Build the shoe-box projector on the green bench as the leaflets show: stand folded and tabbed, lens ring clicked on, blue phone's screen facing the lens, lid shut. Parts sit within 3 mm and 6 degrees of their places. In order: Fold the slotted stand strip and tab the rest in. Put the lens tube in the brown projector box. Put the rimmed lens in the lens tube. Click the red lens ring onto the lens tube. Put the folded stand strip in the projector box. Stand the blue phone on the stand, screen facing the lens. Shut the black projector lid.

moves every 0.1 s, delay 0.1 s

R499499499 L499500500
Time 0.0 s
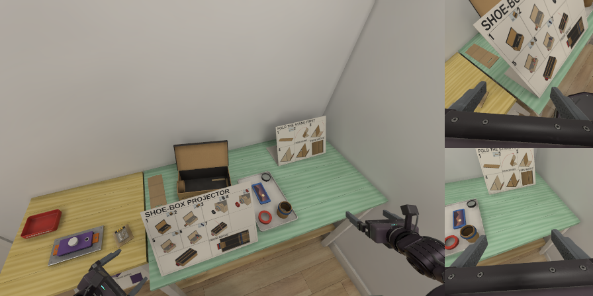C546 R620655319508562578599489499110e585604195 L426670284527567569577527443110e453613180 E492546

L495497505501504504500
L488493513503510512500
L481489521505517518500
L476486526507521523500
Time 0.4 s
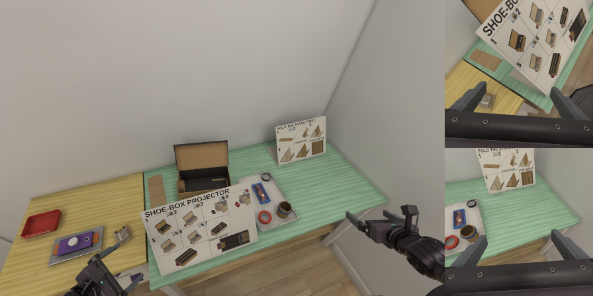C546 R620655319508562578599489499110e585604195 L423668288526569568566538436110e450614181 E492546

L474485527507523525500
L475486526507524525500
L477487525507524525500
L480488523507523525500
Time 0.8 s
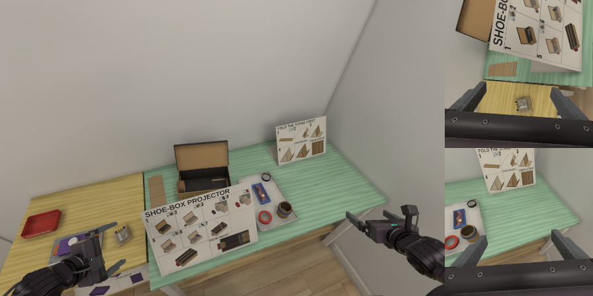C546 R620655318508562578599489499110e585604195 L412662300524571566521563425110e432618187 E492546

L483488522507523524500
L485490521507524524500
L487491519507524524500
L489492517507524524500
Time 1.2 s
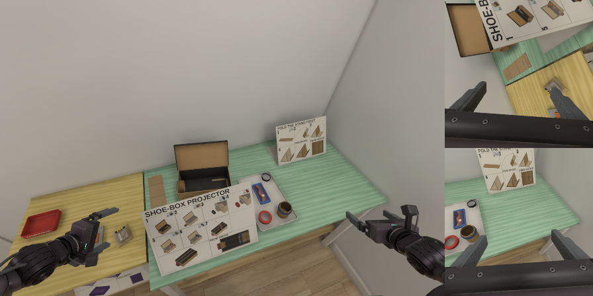C546 R620655318508562578599489499110e585604195 L405658310521572566468569435110e416618194 E492546

L492492515508525524500
L494492513508525524500
L495492512507524524500
L495491513507524524500
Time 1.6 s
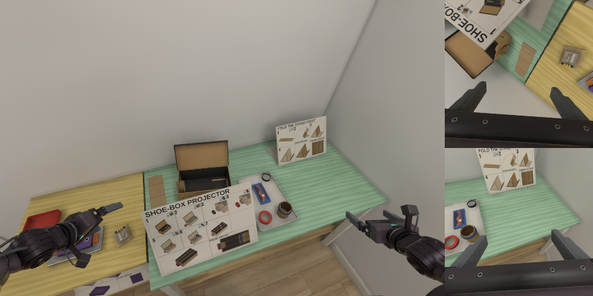C546 R620655318508562578599489499110e586604195 L402654317520572566424554463110e405614199 E492546

L494490514507522522500
L492490515506518517500
L493492511504512511500
hold
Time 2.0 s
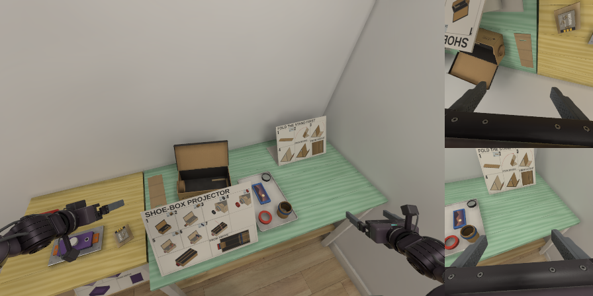C546 R620655318508562578599489499110e585604195 L399650324519572567405530494110e397610203 E492546

L500499499
hold
hold
hold
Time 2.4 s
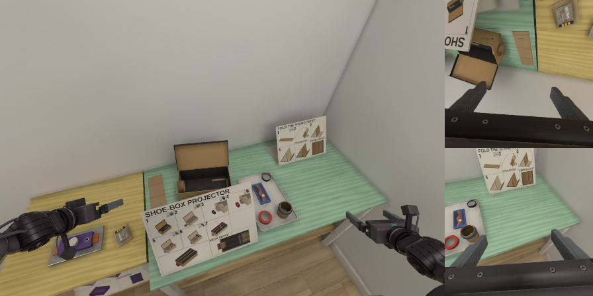C546 R620655318508562578599489499110e585604195 L398650325519571567404528497110e395609204 E492546

hold
hold
L500499498
hold
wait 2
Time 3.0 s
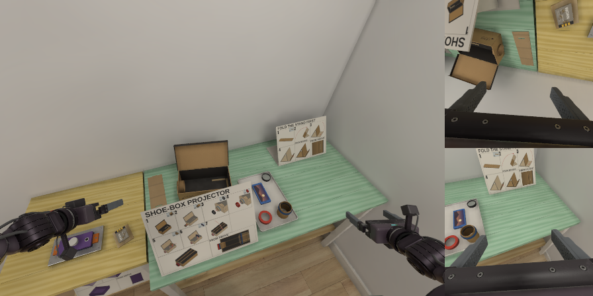C546 R620655318508562578599489499110e585604195 L398650324519571567404528496110e395609204 E492546

B500500499
B502499492
B506498480
B509497467
B512496456
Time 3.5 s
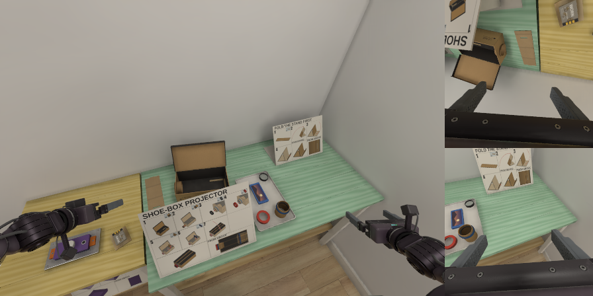C546 R620655319508562578599489499110e586604196 L398650325519571568404529496110e396609205 E492546

B515494446
B517493438
B519493432
B520492428
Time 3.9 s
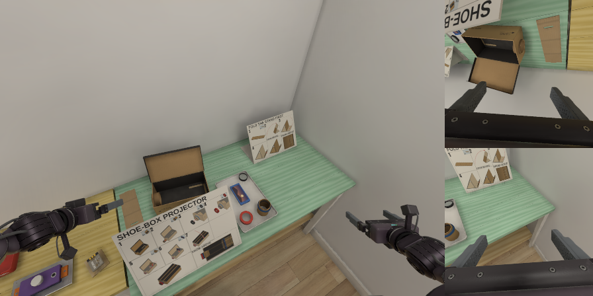C546 R620655318508562578599489499110e586604194 L398650325519571568404529496110e396609208 E492546

B520492427
B519492428
B518493431
B517493437
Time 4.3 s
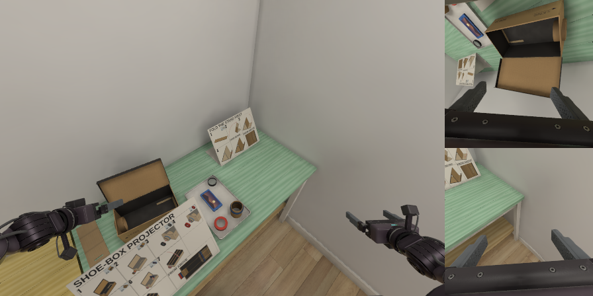C546 R620655318508562578599489499110e586604194 L398650324519572567404528496110e395609204 E492546

B515494446
B512495456
B509497467
B506498479
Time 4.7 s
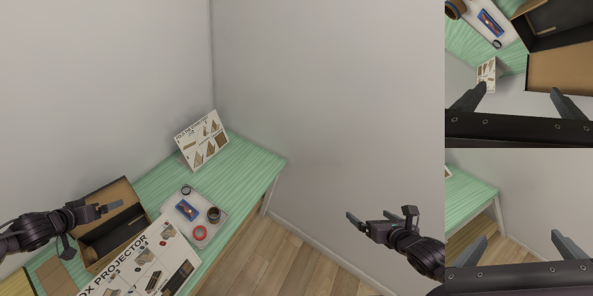C546 R620655318508562578599489499110e585604194 L398650324519572567404528496110e395609203 E492546

B502499491
hold
hold
hold
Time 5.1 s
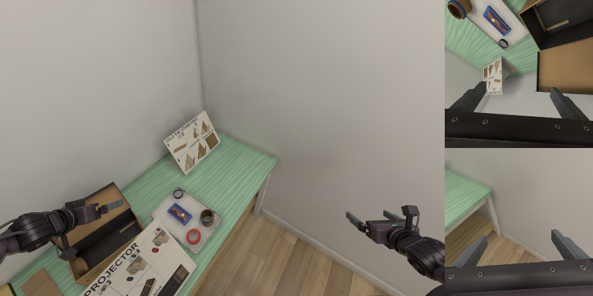C546 R620655318508562578599489499110e585604194 L398650324518572567404528496110e395609203 E492546

hold
hold
hold
hold
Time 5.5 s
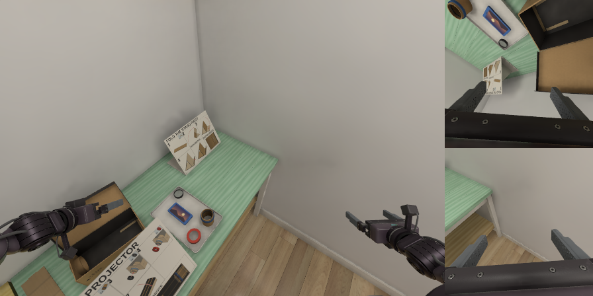C546 R620655318508562578599489499110e586604195 L398650325519571567404528496110e395609204 E492546

hold
hold
hold
R500503499e500504500 L500503499e500504501
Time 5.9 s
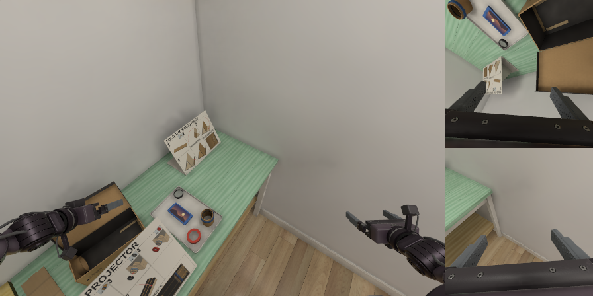C546 R620655318508562578599489499110e585604195 L398650325519571567404528496110e395609204 E492546

R500509500e500510500 L500509499e500510501
R500515499e500516500 L500515499e500516500
R500520499e500520500 L500520499e500519500
R500525499e500522501 L500525499e501521500
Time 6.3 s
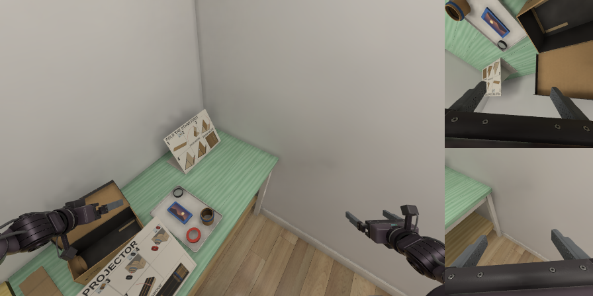C546 R620655318508562578599489499110e585604195 L398650324519571567404528496110e395609204 E492546

R500524499e500521501 L500524499e501521500
R500520499e500520500 L501520499e501520500
R501519499e500520500 L500519499e500520500
R501519499e500520500 L500519499e500520501
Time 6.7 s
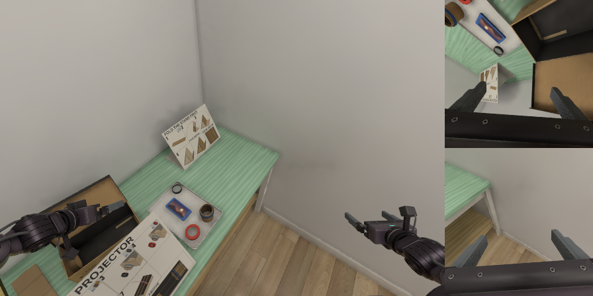C546 R620657318508562578599489499110e585605195 L398652324519571567404528496110e396611204 E492546

R500519499e500520500 L500519499e500520501
R500519499e500520500 L500518499e500520500
R500519499e500520500 L500518499e499520500
R500519499e500520500 L500519499e499520500
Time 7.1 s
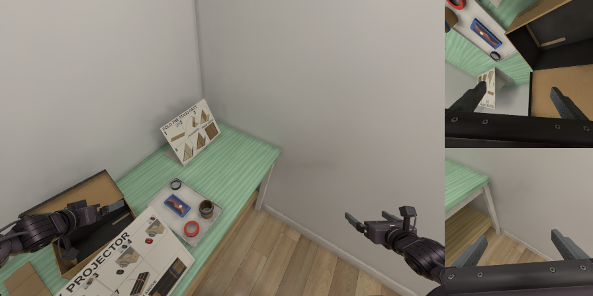C546 R620657318508562578599489499110e585605195 L398652325519571567404528496110e396611204 E492546

R500520499e500520500 L500520499e500520501
R500519499e500519500 L500519499e500520501
R500517499e500519500 L500517499e499519501
R500514499e501519499 L500514499e498519501
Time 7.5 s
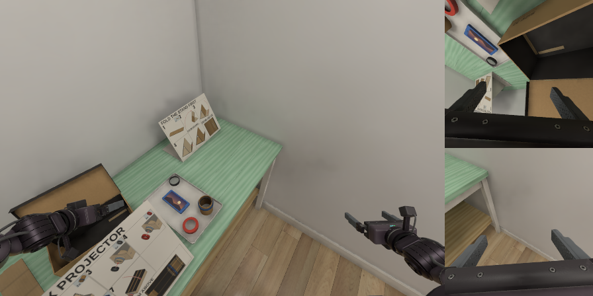C546 R620657318508562578599489499110e585604195 L398652325519571567404528496110e396610204 E492546

R500508499e501514499 L500508499e498514501
R500502499
hold
hold
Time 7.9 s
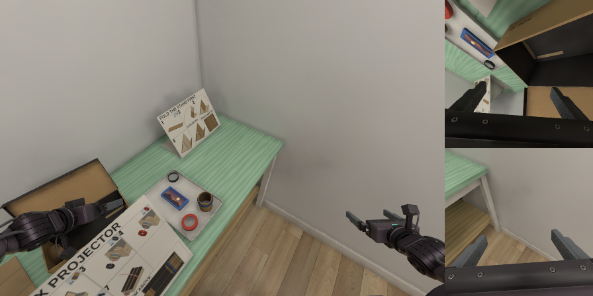C546 R620654318508562578599489499110e586604195 L398650324519571568404528496110e395609204 E492546

hold
hold
E505501
E523503
E552507
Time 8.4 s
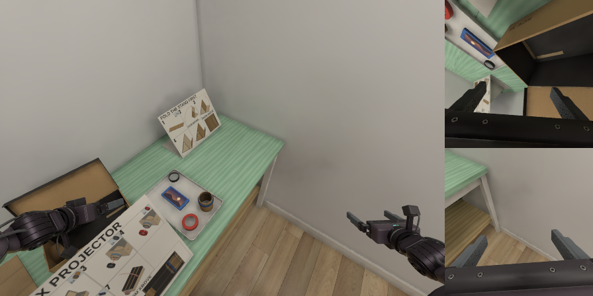C546 R621655318508562578599489498110e585604195 L399650325519571567404528497110e395609205 E492546

E585511
E614515
E633517
E640518
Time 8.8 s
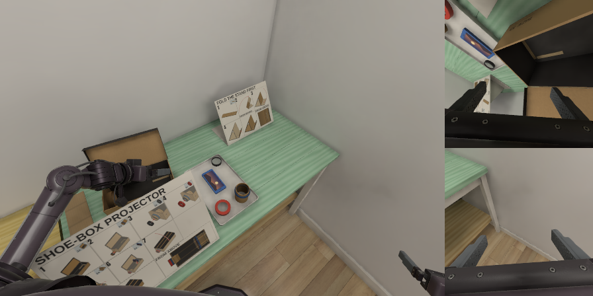C549 R647653264537562569591489461110e567602164 L444649356543571555410528533110e395608246 E514549

E634517
E616515
E587511
E551507
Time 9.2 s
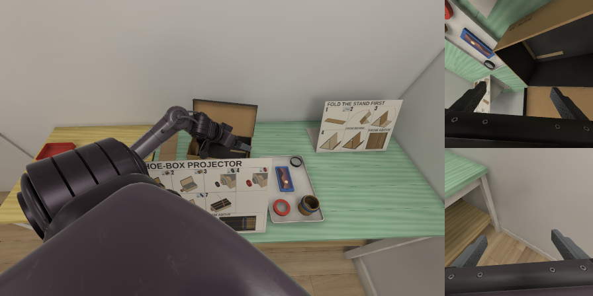C553 R644652179569562538556489418110e522601137 L522647365566571523442528577110e421606299 E547553

hold
hold
hold
hold
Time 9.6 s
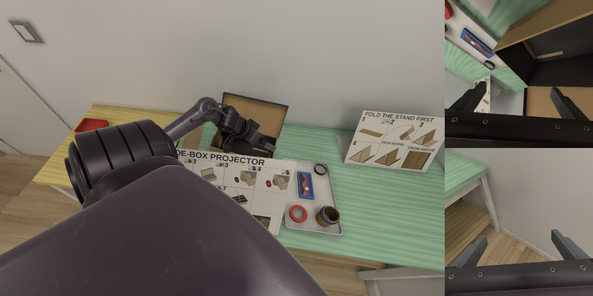C554 R636651161573562529545489411110e511600135 L539647361568571515452528583110e431606308 E554554

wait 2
L488500500503501501486
L479500500508502503500
L483495497518504506500
L492490495526507511500
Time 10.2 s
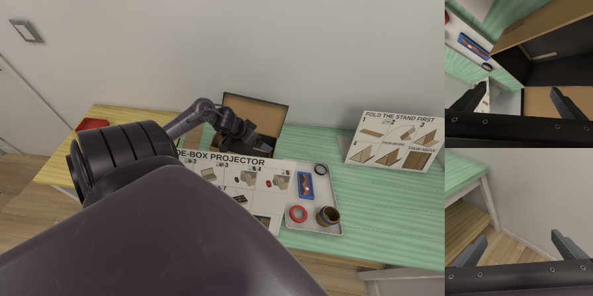C554 R636651161573562529545489411110e511600135 L534647361567572518453523585106e427604305 E554554

L501488496529510515500
L507487499529512518500
L510488503528512520500
L509489507526513521500
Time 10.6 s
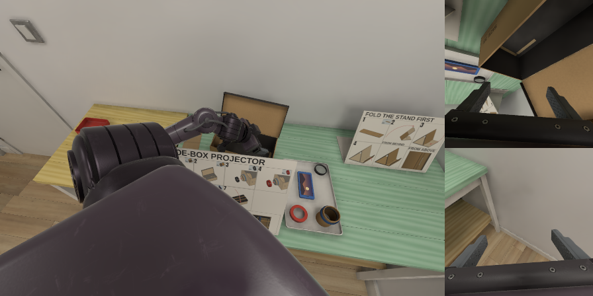C554 R636651161573562529545489411110e511600135 L534643360557573537464482592096e423600307 E554554

L505490510523515523500
L501492512521515524500
L495495515520516525500
L489497518518517526500
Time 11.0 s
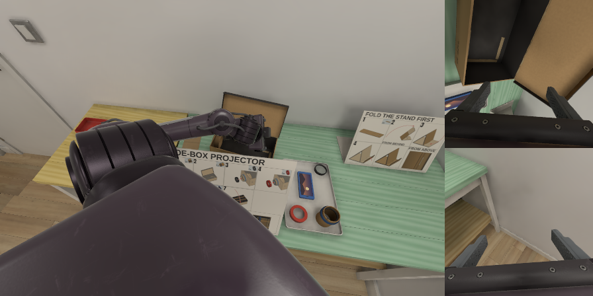C554 R636651161573562529545489411110e511600135 L537638364541572556502438578096e427593321 E554554

L481500519516517527500
L473503520514518528500
L464507521512518528500
L456510521511518528500
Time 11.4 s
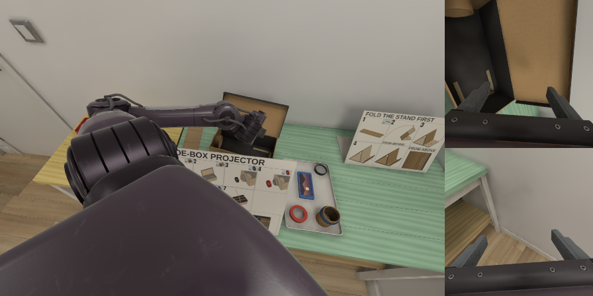C554 R636651161573562529545489411110e511600135 L531638372529570565543430557096e428581331 E554554

L449513521509518527500
L444515519507518526500
L442516517506517523500
L442517516505515521500
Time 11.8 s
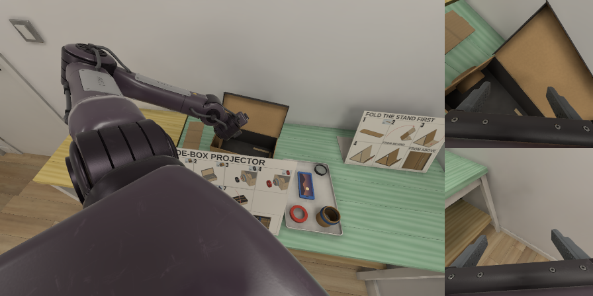C554 R636651161573562529545489411110e511600135 L511643381518570569582451528096e427552339 E554554

L442519514504514520500
L443520512503513519500
L443521511503513518500
L446524510502512516500
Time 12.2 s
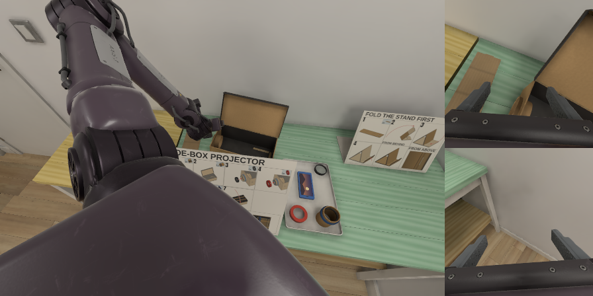C554 R636651161573562529545489411110e511600135 L482653389511570571599483502096e437533343 E554554

L456526509501508510500
L467525507501503504500
L482515503
L494504500500500500500
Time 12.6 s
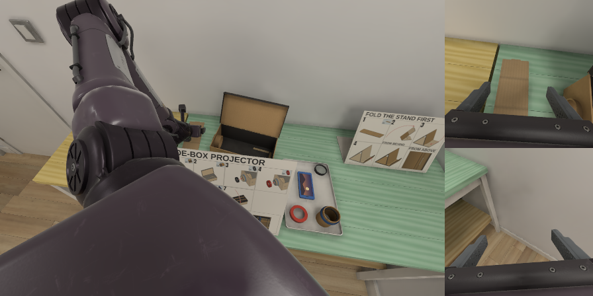C554 R636651161573562529545489411110e511600135 L463663393508570571599499489096e437539343 E554554

L500499499
hold
hold
hold
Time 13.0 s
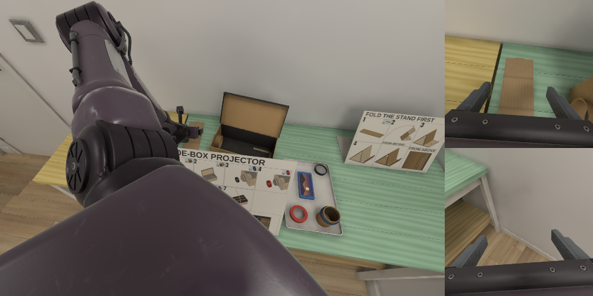C554 R636651161573562529545489411110e511600135 L461665394508570571599500489096e435541343 E554554

L500511504
L501523509
L500527509
L499526508
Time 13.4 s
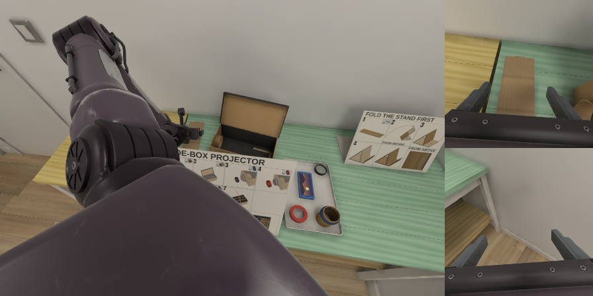C554 R636651161573562529545489411110e511600135 L461671396508570571599500489096e429548340 E554554

L499521504501500500500
L500514500
L501506499
hold
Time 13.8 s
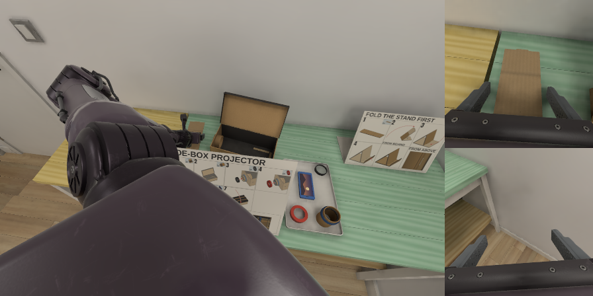C554 R637651161573562529545489411110e511600135 L461681399508569572599500489096e420565331 E554554

hold
L500499499500500500477
hold
hold
hold
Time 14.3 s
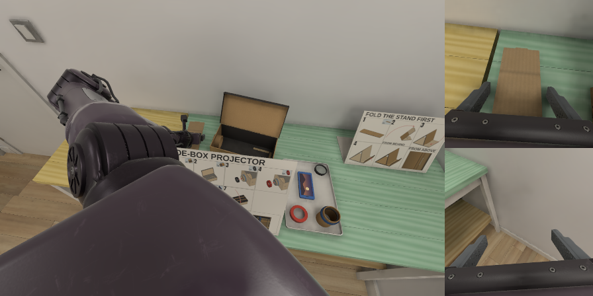C554 R636651161573562529545489411110e511600135 L461681399508569572599500489096e420566331 E554554

hold
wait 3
L499499499500500500493
L499499499500500500504
L500499499
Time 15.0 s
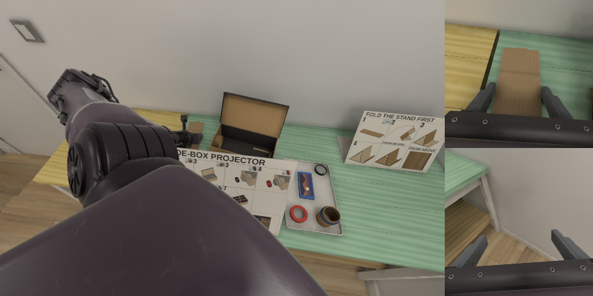C554 R636651161573562529545489411110e511600135 L461681399508569572599500489079e420566331 E554554

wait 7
L500498499
hold
hold
hold
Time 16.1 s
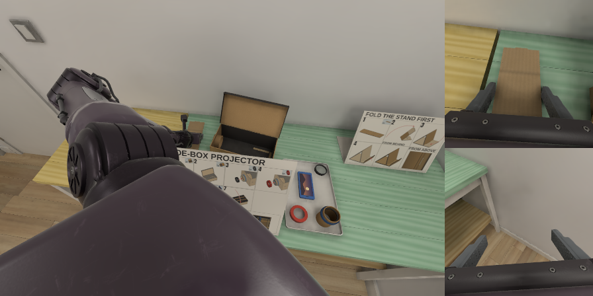C554 R636651161573562529545489411110e511600135 L461681398508569572599500489079e420566331 E554554

hold
Le503498503
Le505496505
R499499502501499501460 L500496500
R497494519507497506460 L499481500
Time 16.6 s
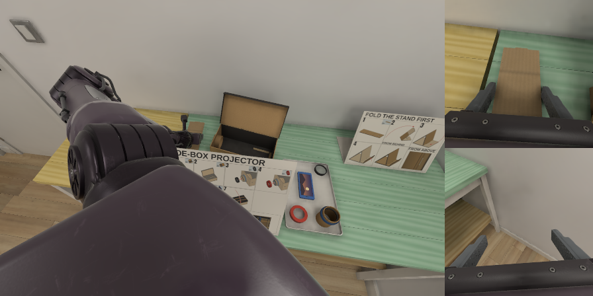C554 R636652161573562529545489411110e511600135 L461681398508569572599500489079e421565332 E554554

R494488538513494512460 L501464499501500501500
R493484551517492517500 L513452501505497504500
R493480558519492520460 L522446503510493507500
R492477560518492522460e549503495 L523439504515491508500
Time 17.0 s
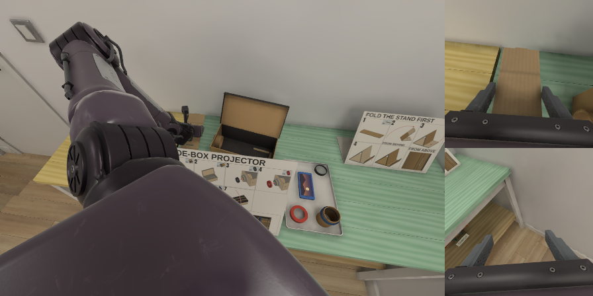C554 R634646180556567549552517417082e520600131 L465665399503565576600504492079e429548340 E554554

R491476559518491524460e555502499 L518435503517492508500
R490473558518491526472e560494499 L513432501517494507500
R490471558516492528500e564478492 L510431498517495506500
R489471556514492529500e566465490 L508432495517496504500
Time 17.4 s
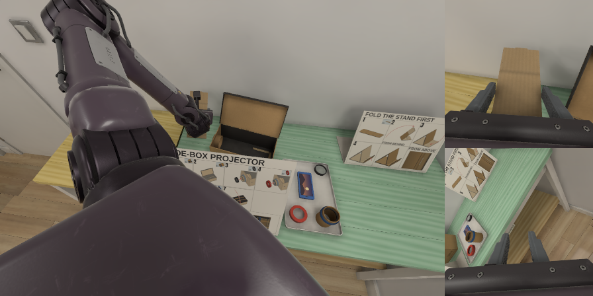C554 R630635207524565572547557433032e542600130 L472636400488545589599516505079e434534342 E554554

R489472552513492530500e562464499 L508436493517497503500
R491475542510494526500e552468506 L510447492514498501500
R494479531507495521500e540473508 L512461491510500498500e484513493
R494481527506495519500e534479511 L512467490507501497500e485515493
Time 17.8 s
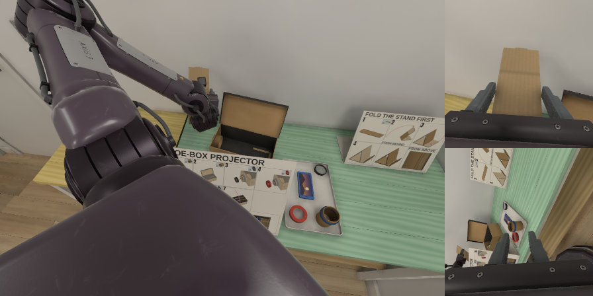C554 R626624228490555583524582448032e568585129 L476611397484525596598516512079e427531337 E554554

R494482526505496519500e530488517 L515472490505501497500
R494482526504496520500 L527483491501504494500
R494481528503495521500 L537493491497507492500
R495481528503494520500 L538498491495507492500
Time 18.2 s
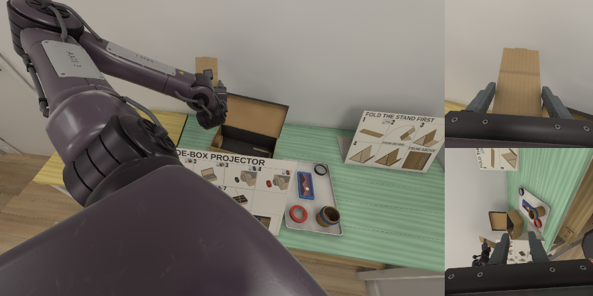C554 R624617238472545585504589455032e582580136 L484601394489521597599510509079e422537334 E554554

R495484522502495516500 L531499493495506494500
R496490512500497510500 L518501495496504497500
hold
L500498498
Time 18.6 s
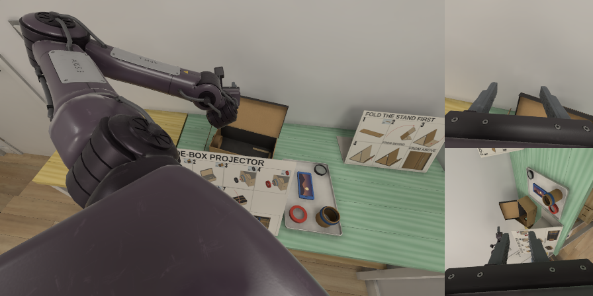C554 R622611248456534583484588456032e589583148 L497602391500528596600501500073e421542334 E554554

hold
hold
hold
L498508497497500500460e497505498
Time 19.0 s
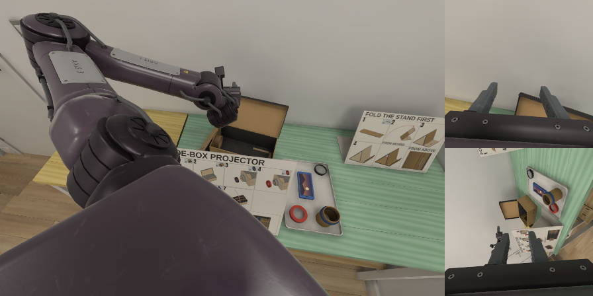C554 R622611248456534583485589456032e590583149 L497602391500528596600501500073e422542335 E554554

L496516493494500500460e492508495
L495516492494499500460e490511493
L493511495495499501500e489513491
L494506498496500501500e489513491
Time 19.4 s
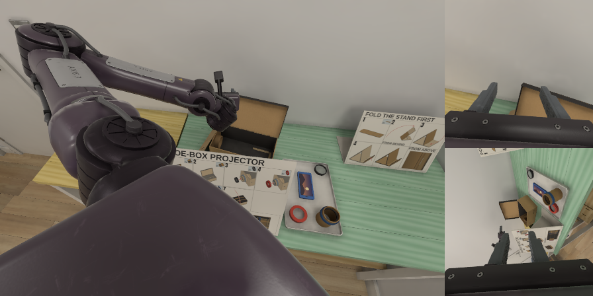C554 R622611248456534583485589456032e590583149 L496608388498536593600502501070e418545332 E554554

L497506497496500500460e491517491
L501507495495500499464e493522492
L500506496496500500500e493521491
L497505497496500500500e493521490
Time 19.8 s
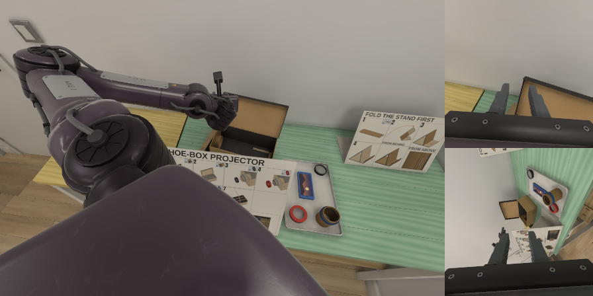C554 R622611248456534583485589456032e590583149 L495611387498542591600502501033e414553328 E554554

L497506496496500500500e493523489
L501506495496501499500e496522490
L500507496496501500500e499521492
R499499499 L499505497496500500500e501521493
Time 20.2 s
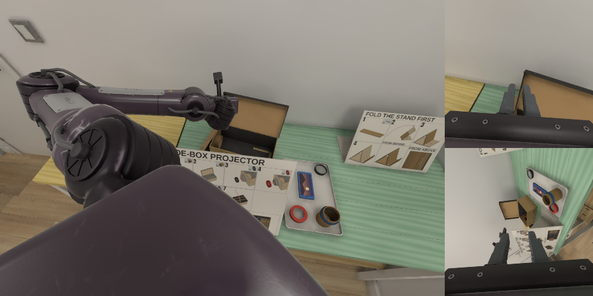C554 R622611248456534583485589456032e590583149 L495613386499547588600502500012e411562323 E554554

L498505497496500500500e501520494
L499504496497501500500e502517495
L499503497498500500500e502512497
Le502506499
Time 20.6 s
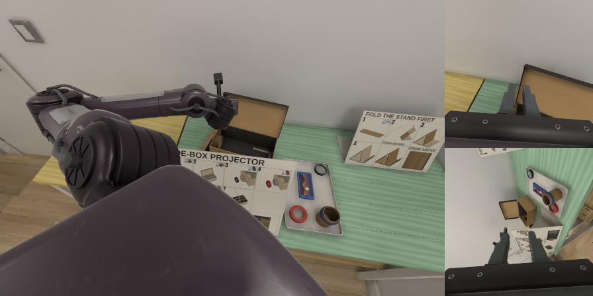C554 R622611248456534583485589456032e590583149 L495615385499552585600503499012e411570320 E554554

hold
hold
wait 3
L498500499
hold
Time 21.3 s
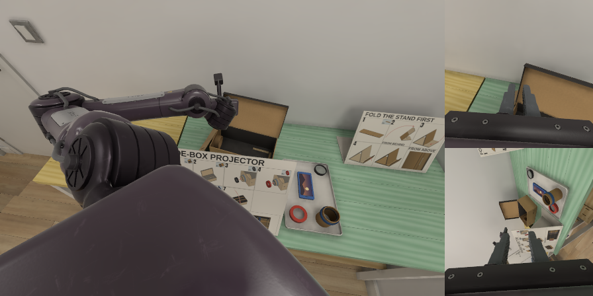C554 R622611248456534583485589456032e590583149 L495616385498552585600503500012e411572320 E554554

L498499500
hold
hold
L506510497496507501500
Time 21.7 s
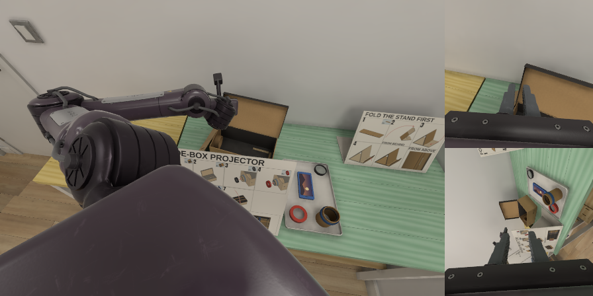C554 R622611248456534583485589456032e590583149 L495616385498552585600503500012e411571320 E554554

L514520496492513503500
L514523494490514505500e508493513
L511525492489513506500e512486519
L507527488487511506500e516479522
